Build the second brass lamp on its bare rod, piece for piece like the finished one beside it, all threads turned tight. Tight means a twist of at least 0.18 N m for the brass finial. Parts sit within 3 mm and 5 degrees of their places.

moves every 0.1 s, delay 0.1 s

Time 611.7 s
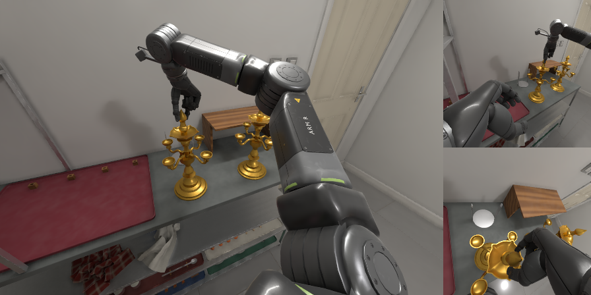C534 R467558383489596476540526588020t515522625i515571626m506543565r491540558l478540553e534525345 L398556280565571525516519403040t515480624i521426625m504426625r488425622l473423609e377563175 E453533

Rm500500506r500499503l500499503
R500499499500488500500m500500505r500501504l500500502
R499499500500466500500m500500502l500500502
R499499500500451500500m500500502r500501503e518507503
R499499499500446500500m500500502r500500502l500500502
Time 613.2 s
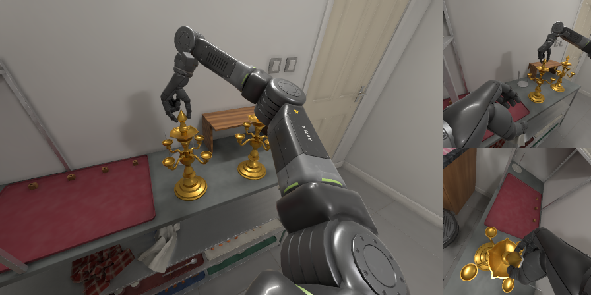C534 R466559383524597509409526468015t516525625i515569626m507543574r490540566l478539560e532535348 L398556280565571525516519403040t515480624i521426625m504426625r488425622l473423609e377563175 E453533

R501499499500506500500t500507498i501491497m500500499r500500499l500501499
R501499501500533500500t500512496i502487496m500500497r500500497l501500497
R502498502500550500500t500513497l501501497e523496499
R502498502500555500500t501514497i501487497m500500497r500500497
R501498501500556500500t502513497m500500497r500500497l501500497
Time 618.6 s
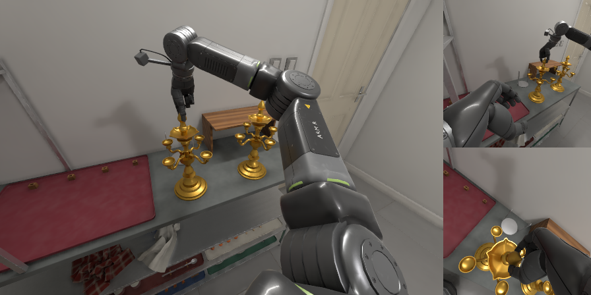C534 R466559383505596474483526595013t514527624i515568625m507543567r490541559l479540553e540528346 L398556280565571525516519403040t515480624i521426625m504426625r488425622l473423609e377563176 E453533

R503499499500556500500t503515496m500500497r499501498l500501498
R502499499500544500500t502508499i501494499m500500499r500500499l500500499
R501499499500522499500t500501500i500501500m500500502r500499501l500499501
Rt500499500
Rt501499500i500502500
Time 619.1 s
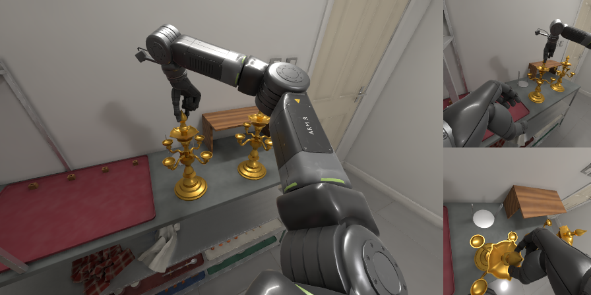C534 R466559383489597477540526588016t513525625i515569626m507543566r490540558l478539553e534526345 L398556280565571525516519403040t515480624i521426625m504426625r488425622l473423609e377563176 E453533

Rt501498500i500502500
Rt501498500i500503500
Rt501497500i500501500
Rm500500501r500500501l500500501
Rm500500504r500500503l500500502
Rm500500505r500500504
R501499499500488501500m500500505r500500504e506499500
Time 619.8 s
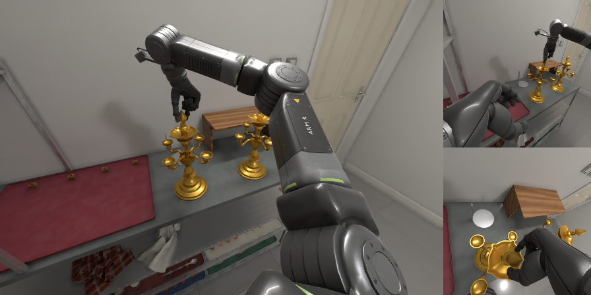C534 R466559383490597476540526588020t515522625i515571626m507543570r490540561l478539555e533526345 L398556280565571525516519403040t515480624i521426625m504426625r488425622l473423609e377563175 E453533

R500499500500466501500r500501503l500500502
R499498500500451500500m500500502r500500502
R499499499500445500500r500500502e517509503
R498499498500444500500l501500502
R498499498500444501500i499501500
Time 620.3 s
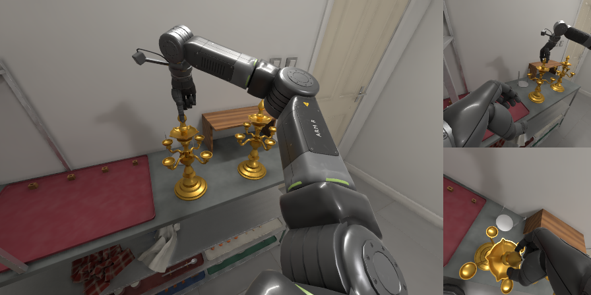C534 R466559383511596476463527589020t515522625i515571626m507543574r490540565l478539557e541529346 L398556280565571525516520403040t515480624i521426625m504426625r488425622l473423609e377563175 E453533

R498499498500444501500
R500499497500445500500l500500502e498508503
R500499496501445500500
R500498496500445501500l500500501
R501499497500444501500t500507500i500494500e482504502
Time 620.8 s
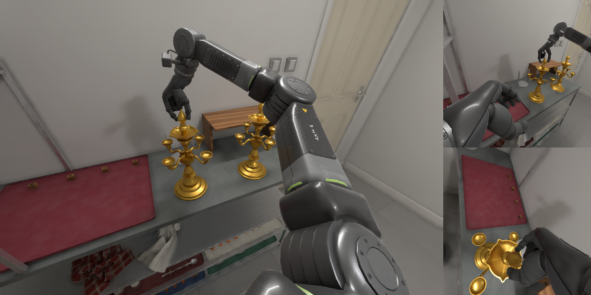C534 R466559383526596496405526515021t515522625i515572626m507543574r490540566l479539560e539534348 L398556280565571525516519403040t515480624i521426625m504426625r488425622l473423609e377563175 E453533

R501499497500444500500
R501499497500457500500t500507500i500494500
R500499497500478500500t500503499i501495499
R501499499500506500500t500509497i502492498m500500498r500500499l500500498
R501499501500533500500t500514496i502488497m500500497r500500497e517498500
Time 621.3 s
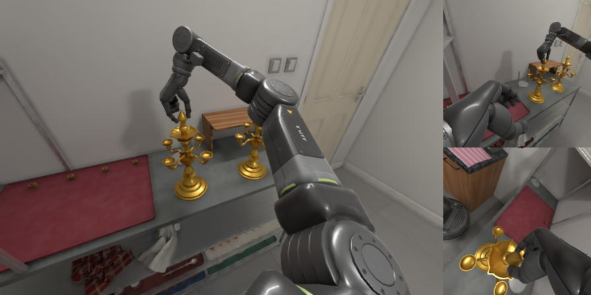C534 R466559383524597510411526463015t515525625i515567626m507543573r490540565l479539559e532535348 L398556280565571525516519403040t515480624i521426625m504426625r488425622l473423609e377563175 E453533

R501499501500550500500t501515496i502488497m500500497l501500497
R501498501501555500500i501487496m500500497r500500497
R501498502501556500500m500500497r500500497l501501497e517494497
R501498502500556500500t503513497m500500497
R502498501500555501500m500500497r499500497l500500498
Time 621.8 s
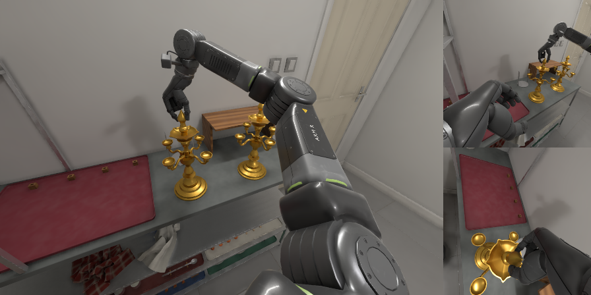C534 R466559383522596485419527553013t514527624i515567625m507543568r491540561l479540555e542532348 L398556280565571525516519403040t515480624i521426625m504426625r488425622l473423609e377563175 E453533

R502498501500555500500i502487497m500500497r499500497l500500498e500490496
R503498501500556500500
R503498500501557500500m500500497r500501498l500501498e489486495
R503499499501556500500
R503499499500556500500
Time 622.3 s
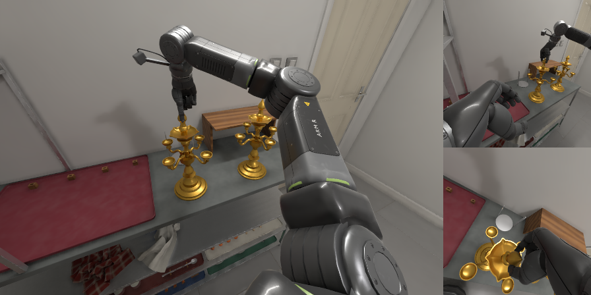C534 R467559383499597474503526597014t515527624i515567625m507543564r490541557l478541552e539526346 L398556280565571525516519403040t515480624i521426625m504426625r488425622l473423609e377563176 E453533

R503498499500543500500m500501499r500501499l500501499
R502498499500521499500
R501499499500506499500
R501499500500501500500t503514496m500501500r500501499
hold
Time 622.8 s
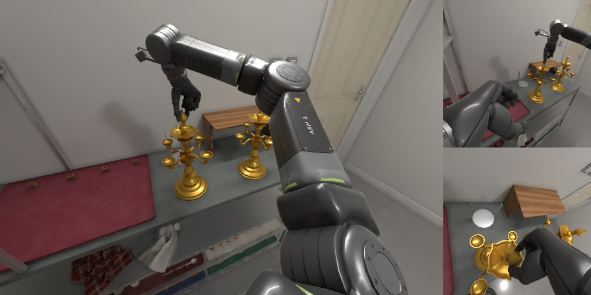C534 R467559383489597476540526588014t514527624i515567625m507545563r490542556l478542551e534525345 L398556280565571525516520403040t515480624i521426625m504426625r488425622l473423609e377563175 E453533

Rt502507499i501494499
Rt499500500i500501500m500499500r500499500
Rt500499500i500501500
Rt500499500i500502500
R501499499t500499500i500502500
Rt500498500i500503500
Rt500497500
hold
Rm500499505r500500503l501498502
Rt501500500m500500506r500499503l501497503
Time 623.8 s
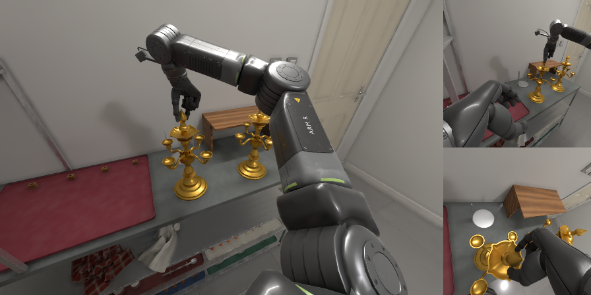C534 R467559383489597476540526588021t514521625i515572626m507544563r490541556l478542551e534525345 L398556280565571525516519403040t515480624i521426625m504426625r488425622l473423609e377563175 E453533

R500498499500489500500m499501507r500499507l500498506e504499500
R499498499500469500500m499500506
R499499499500454500500m500500505r500500503l500500503e518506502
R499500499500449500500m500500502r500500502l501500502
R499498499500449501500m500500502r500500502
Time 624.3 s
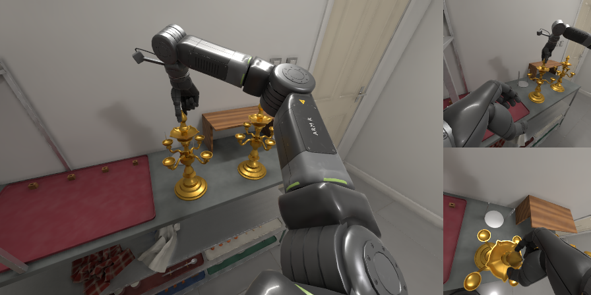C534 R466559383502596474495526596021t515522625i515572626m506543573r490540563l478539558e540527346 L398556280565571525516519403040t515480624i521426625m504426625r488425622l473423609e377563175 E453533

R499498498500449501500l500500502e511509503
R499499498500449500500t500506500i499494500r500500502l500500501
R499499497500448500500
R499499498500460501500t500506500i500494500
R500499499501480501500t500502499i501496499
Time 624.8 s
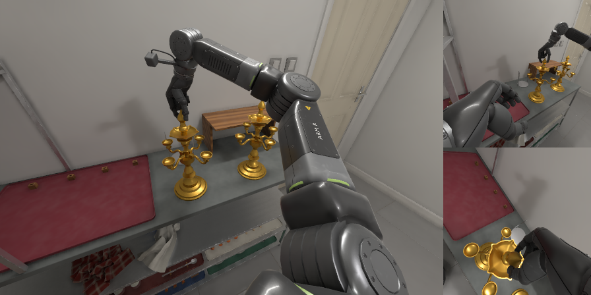C534 R466559383522596485420527554016t515525625i514569626m506543574r490540566l479539559e542532348 L398556280565571525516519403040t515480624i521426625m504426625r488425622l473423609e377563175 E453533

R501499499501506500500t499507498i501492498m500500499r500500499l500500499
R502499500500531500500t500513497i502488497m500500497r500500497l501500497e502493498
R503498501500546500500t500514496i502486496
R503498501500550500500m500500497r500500497l501501497
R503499500500551500500m500500497r500500497l501500497e493488496
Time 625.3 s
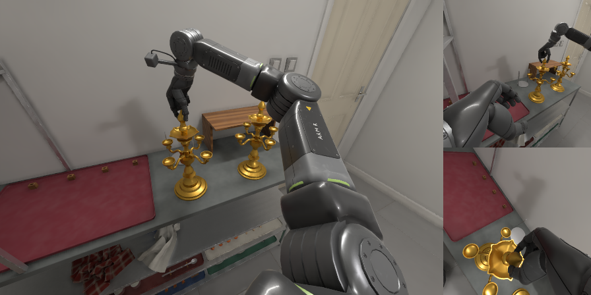C534 R466559383515596478445526579014t515526624i516567626m506543572r491540563l479539557e542530347 L398556280565571525516519403040t515480624i521426625m504426625r488425622l473423609e377563175 E453533

R503498500500552500500t502513497m500500497l500500498
R504498499500552500500t503514497m500500497r499500497l500500498
R504498499500552500500
R503498498501540499500m500500497r500501497l500501498e483491496
R502498499501520499500
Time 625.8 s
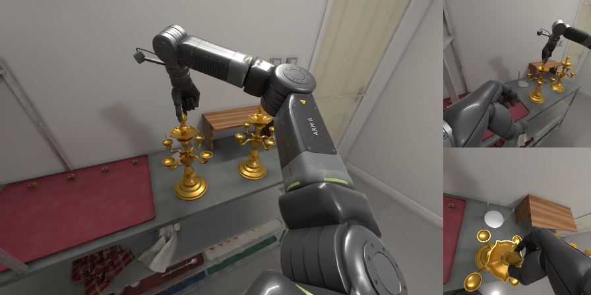C534 R467559383491596475531527591014t515526624i516567625m506543567r490540559l479540554e535525345 L398556280565571525516519403040t515480624i521426625m504426625r488425622l473423609e377563175 E453533

R501498499500505500500m500500497r500501498l500501498
hold
R501498499500500500500
Rt503514497m500501499r500501499l500501499
Rt501507499i500493499
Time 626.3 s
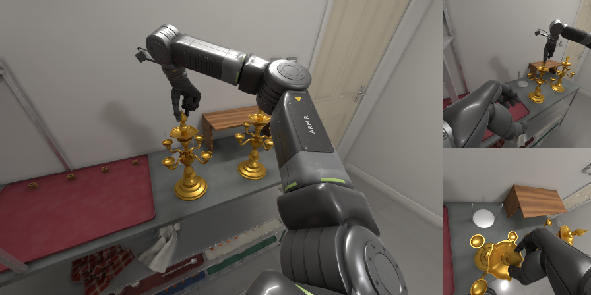C534 R467559383489597476540526588014t514526624i516567626m506544563r490542556l478542551e534524345 L398556280565571525516519403040t515480624i521426625m504426625r488425622l473423609e377563175 E453533

Rt500500499i500499500m500500501r500500501l500500501
Rt500499500i500501500m500499501r500499501l500499501
Rt500498500i500501500
Rt500498500i500502499
R501499499t500498500i500502500
Rt500498500i500502500
Rm500500503r500500502l501500502
R500499499500487500500t501499500i500501500m500500506l501499504
R499499499500464500500m500500506r500501505l500499503
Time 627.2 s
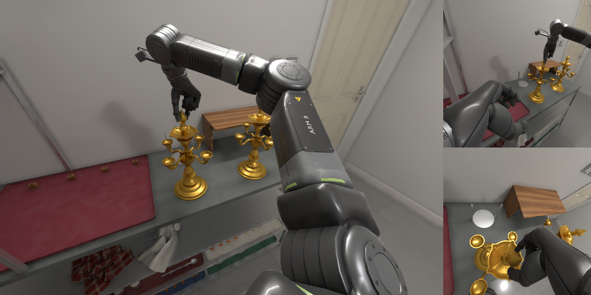C534 R467559383490597476538526589020t514522624i515571626m506543566r490540559l478540553e535525345 L398556280565571525516519403040t515480624i521426625m504426625r488425622l473423609e377563175 E453533

R499499500500447500500m500500506r500500504l501498503
R499499499500441500500l501499503e519510503
R498499498500441501500t500505500i499494500m500501503r500499504l500500504
R498499498500441501500
R499499498500453500500i500494500
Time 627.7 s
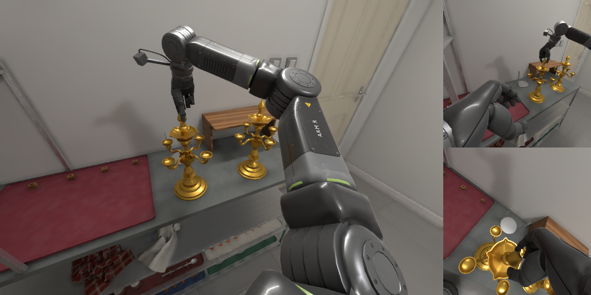C534 R466559383514596478448526581017t515524624i515570626m506543574r491540565l479539559e542531347 L398556280565571525516520403040t515480624i521426625m504426625r488425622l473423609e377563175 E453533

R500499499500477500500t500499500i500497499
R501498499500506501500t501507498i502490497m500500499r499500499l501500499e502497499
R502498499500536500500t501516496i503484495m500500497r500500497l501500497
R503498499500553500500t501521494i503480494r500500497
R503498499501558500500t503520495m500500497r500500497l501500497e489487496
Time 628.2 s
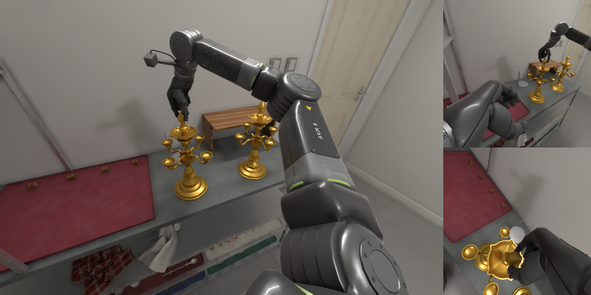C534 R466559383514596477450527582014t513526624i516567625m507544572r490540564l479539558e542530346 L398556280565571525516519403040t515480624i521426625m504426625r488425622l473423609e377563175 E453533

R504498499501560500500i502480494m500500497r500500497l501500498
R504498499500560500500t506519495m500500497r500500497l500500498e479486495
R503498499500547500500m500500497r500500497l500500498
R502498499501523499500
Rt508519495m500500497r500501497l500501498
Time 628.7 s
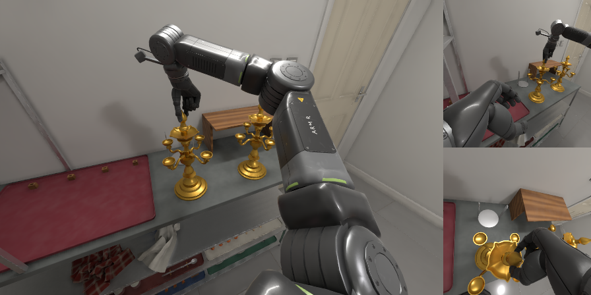C534 R467559383489596476537526589013t511527624i515566626m507544568r491540560l479539554e535524345 L398556280565571525516519403040t515480624i521426625m504426625r488425622l473423609e377563175 E453533

R501498499500501500500
Rt509518495m500500497l500501498
Rt504509498i501490498m500500499l501500500
Rt499500500i500500501m500500502r500499501l500499501
Rt500499500i500501500
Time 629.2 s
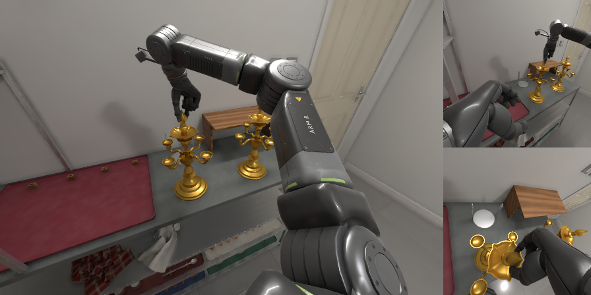C534 R467559383489597476539526588014t511526624i515567626m507544564r491540557l479540552e534524345 L398556280565571525516519403040t515480624i521426625m504426625r488425622l473423609e377563175 E453533

Rt500499500i500501500
Rt500498500i500502499
Rt500497500
Rt500497500i500503500
Rt502498500m500500502r500500502l501500502
Rt503499500i500502500m500499504
Rt503500500m500499505r499501504l500500502
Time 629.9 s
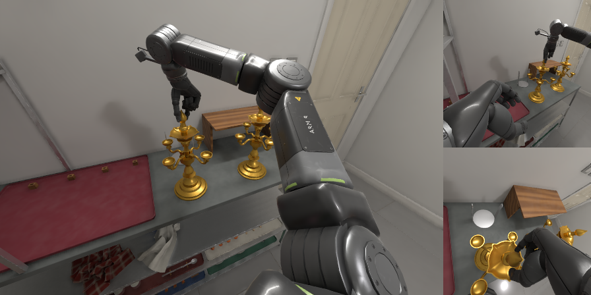C534 R467559383489597476539526588021t512522624i515572626m507544568r491539560l479539554e534524345 L398556280565571525516519403040t515480624i521426625m504426625r488425622l473423609e377563175 E453533

Rm500500505r499501504l500500502
Rt502500500r500500503
Rr500500502l500500502
Rr500500502l500500502
hold
R500499499500487500500r500500502l500500502
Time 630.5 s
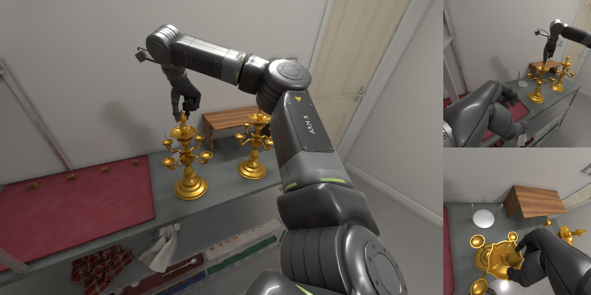C534 R467559383489597476539526588021t515522624i515572626m507544574r490540565l478539558e534524345 L398556280565571525516519403040t515480624i521426625m504426625r488425622l473423609e377563175 E453533

R499499499500464500500
R499499499500447500500
R499499499500441500500e519510503
R499499499500441500500t500504500i500494500
R498498498500440501500
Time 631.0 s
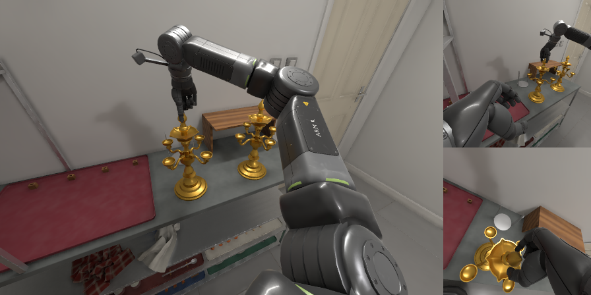C534 R466559383510596475467526591021t515522624i515572626m507544574r490540566l478539560e541529346 L398556280565571525516520403040t515480624i521426625m504426625r488425622l473423609e377563175 E453533

R498499498500453501500t500504500i500494500
R500499498500477501500t500504500i500499499
R502498499500507500500i500495499e502495498
R503499500500536500500t500512497i501486496m500500498r500500498l501500498
R503499500501554500500t501519494i503478493m500500497r500500497
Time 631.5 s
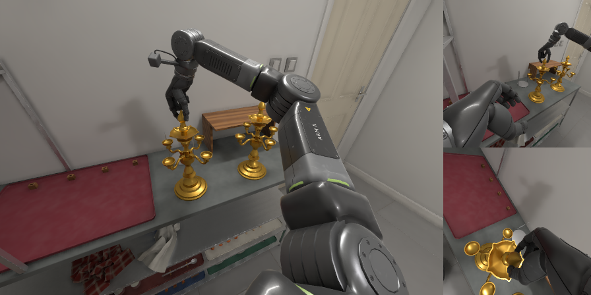C534 R466559383518596480435527571015t515525624i515568626m507544574r490540566l478539559e542530346 L398556280565571525516519403040t515480624i521426625m504426625r488425622l473423609e377563175 E453533

R503499500500558500500t503521493i503476492m500500497r500500497l501501497
R503498499500559500500t507522493i504477492m500500497r500500497e483487496
R504498499500561499500m500500497r500500497l501500498
R504498498501547499500t511522494m500500497r500500497l500500498
R502498498501524500500t513522494m500500497r500500497l500500498
